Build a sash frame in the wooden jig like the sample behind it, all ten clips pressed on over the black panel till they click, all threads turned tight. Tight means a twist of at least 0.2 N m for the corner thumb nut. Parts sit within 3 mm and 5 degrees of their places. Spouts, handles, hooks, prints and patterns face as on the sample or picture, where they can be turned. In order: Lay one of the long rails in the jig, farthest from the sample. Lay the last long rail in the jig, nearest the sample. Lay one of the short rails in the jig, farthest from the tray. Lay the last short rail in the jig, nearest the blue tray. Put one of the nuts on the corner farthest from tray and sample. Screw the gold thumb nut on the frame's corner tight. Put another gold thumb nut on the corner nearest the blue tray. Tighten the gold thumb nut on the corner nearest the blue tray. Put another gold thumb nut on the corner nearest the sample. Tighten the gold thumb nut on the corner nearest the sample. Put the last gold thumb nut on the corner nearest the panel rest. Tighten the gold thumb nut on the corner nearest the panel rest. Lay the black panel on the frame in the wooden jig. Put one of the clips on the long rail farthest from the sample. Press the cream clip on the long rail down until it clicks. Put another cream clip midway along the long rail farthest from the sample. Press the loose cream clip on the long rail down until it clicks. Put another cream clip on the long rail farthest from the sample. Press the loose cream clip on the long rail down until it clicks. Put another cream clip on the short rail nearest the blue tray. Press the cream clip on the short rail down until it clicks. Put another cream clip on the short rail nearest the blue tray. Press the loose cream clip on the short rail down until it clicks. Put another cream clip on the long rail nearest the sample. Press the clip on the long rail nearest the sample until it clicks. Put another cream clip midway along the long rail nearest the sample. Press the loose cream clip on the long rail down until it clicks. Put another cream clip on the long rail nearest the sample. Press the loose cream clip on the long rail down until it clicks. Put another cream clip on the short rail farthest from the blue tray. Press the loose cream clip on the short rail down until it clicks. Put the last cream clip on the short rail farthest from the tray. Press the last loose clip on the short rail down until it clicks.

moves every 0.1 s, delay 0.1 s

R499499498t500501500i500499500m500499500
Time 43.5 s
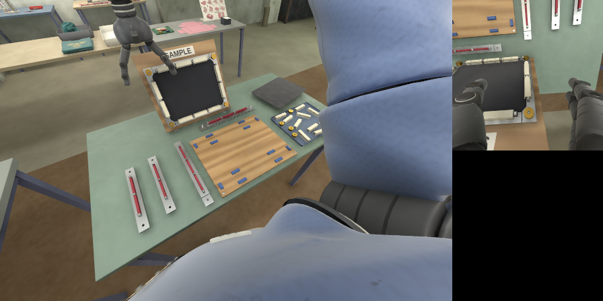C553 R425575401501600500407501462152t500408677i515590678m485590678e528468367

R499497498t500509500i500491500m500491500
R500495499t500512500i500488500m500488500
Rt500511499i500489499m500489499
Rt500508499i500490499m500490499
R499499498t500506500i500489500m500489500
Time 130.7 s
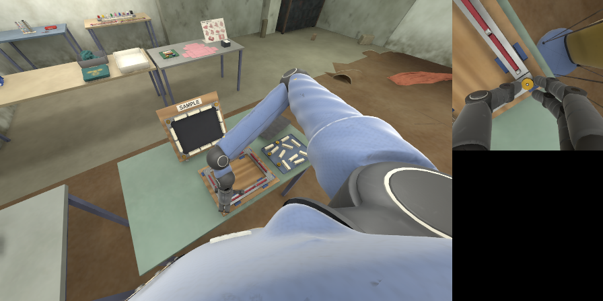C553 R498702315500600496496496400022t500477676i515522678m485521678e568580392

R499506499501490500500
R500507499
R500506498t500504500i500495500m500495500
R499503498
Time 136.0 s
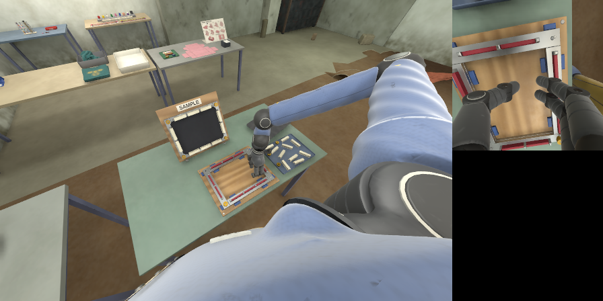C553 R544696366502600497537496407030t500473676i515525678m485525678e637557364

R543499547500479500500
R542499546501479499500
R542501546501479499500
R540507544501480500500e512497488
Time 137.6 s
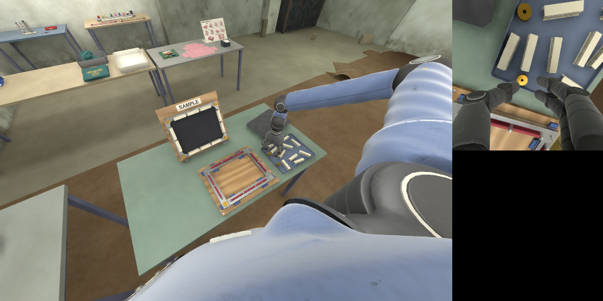C553 R575706399510599493579488440030t500473676i515525678m485525678e643558359

R500505497
R503501498500500499500
R505499497
R506498497
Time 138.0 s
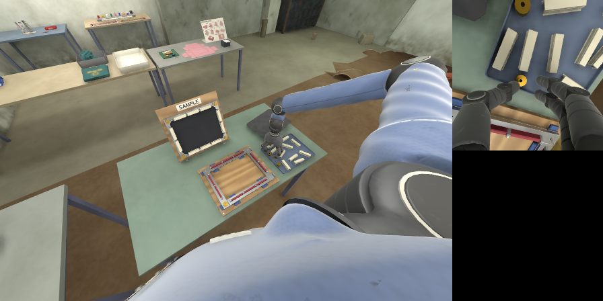C553 R576708398511599492579486440030t500473676i515525678m485525678e642559359

R507498497
R508498497
R506497497
R501493500501500501500t500500501
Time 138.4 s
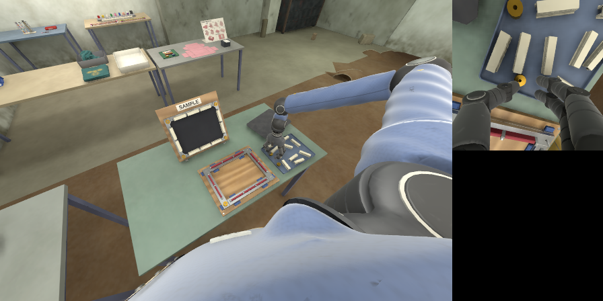C553 R579707397511599492579486440030t500473676i515525678m485525678e645558357

R496489503503500503500
R494489507504500505500
R494492509505500507500
R495496506
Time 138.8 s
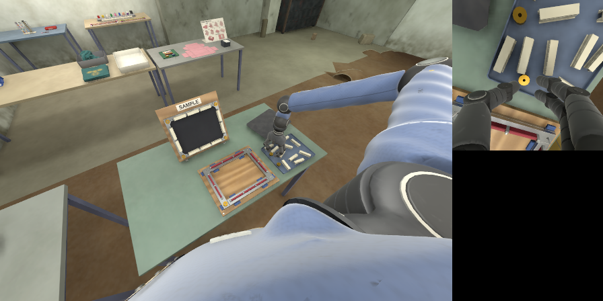C553 R577704401504600497580495440030t500473677i515525678m485525678e649557353

hold
hold
hold
R500502499501501500500
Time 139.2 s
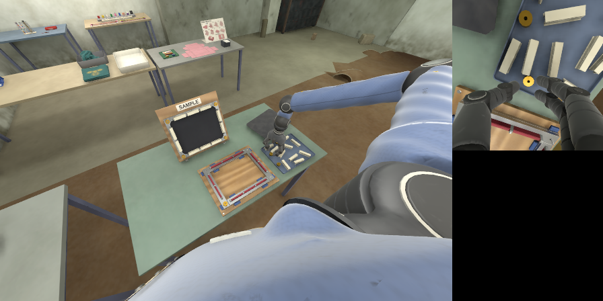C553 R577704401503600498580496440030t500473677i515525678m485525678e649558352

R501507499501503501500
R501511499500503501500
R501513499500502500500
R500511499e495502505
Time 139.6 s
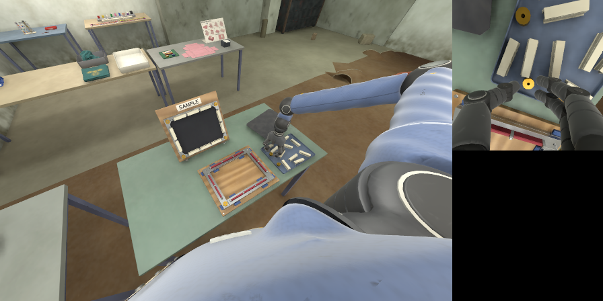C553 R577709401502600498578497437030t500473677i515525678m485525678e648559353

R500507499500501500500t500506499i500496500m500496500
R499502499i500495500m500495500
Rt500506500i500495500m500495500
R500499498t500505500i500495500m500495500
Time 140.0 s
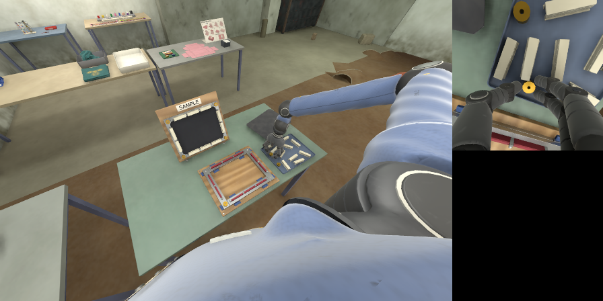C553 R577712401502600498577497436020t500478676i515521678m485521678e648560354

Rt500505500i500495500m500495500
Rt500502500i500495500m500495500
R499500499i500499500m500499500
Rt500505498i500497498m500496498
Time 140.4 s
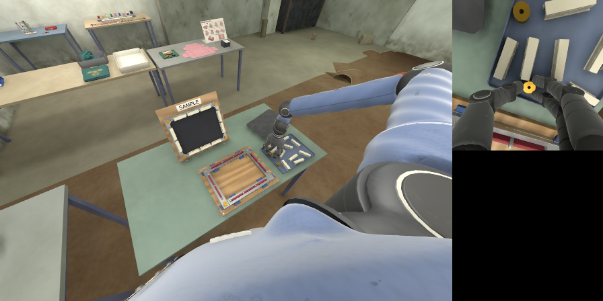C553 R577712402502600498577497436015t500481677i515518679m485518679e648560354

Rt500510496i500494497m500493497
R500499498t500512495i500491496m500490496
R500495498m500491497
R500490497
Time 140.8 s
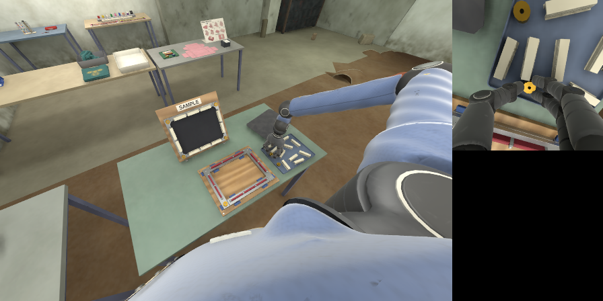C553 R577711401502600498577497436013t500482676i515517677m485518678e648560353

R498481494500498500500i500492498
R497474487500496500500
R494471475500493500500
R491472463500489500500
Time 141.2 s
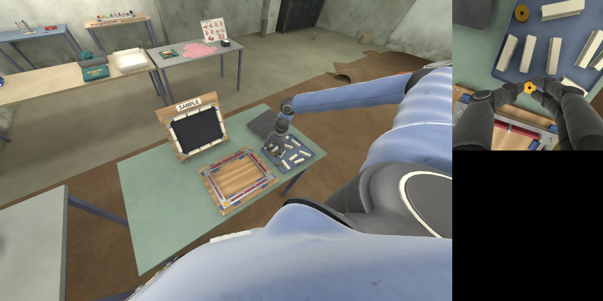C553 R576702396502600498581497441012t500482676i515517678m485517678e652557349

R489478454500486499500
R488485449500484499500e512496488
R487493445500483500500e507499490
R487499444499483500500
